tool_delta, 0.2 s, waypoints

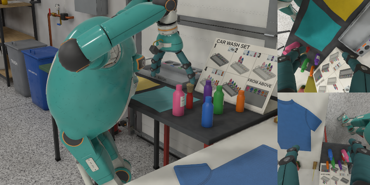R 108 353 1136, 14 98 16, -75 0 66, 126, tips 0 -75 146, 12 74 147, -12 74 147. L 163 394 1788, 8 100 -2, 34 0 94, 95, tips 0 58 146, 12 -54 147, -12 -54 147. Base. Camera 1468, 0 34 94, 100 1 0

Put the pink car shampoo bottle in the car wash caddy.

R500500500500500500500 L483453520502502515486t500494500i500511500m500511500 B500500500
